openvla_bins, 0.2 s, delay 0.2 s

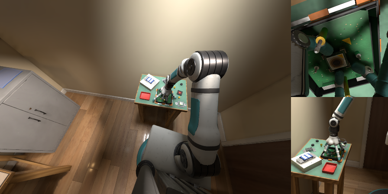R 179 -6 956, -7 50 87, -15 -86 48, 45, tips 0 -31 133, 113 -37 129, 18 24 133, -18 25 133, -109 -35 133. Camera 834, 0 -51 -86

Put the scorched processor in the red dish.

128 128 128 128 128 128 61 128 131 128 128 128 128 126 125 128 130 125 128 128 128 128
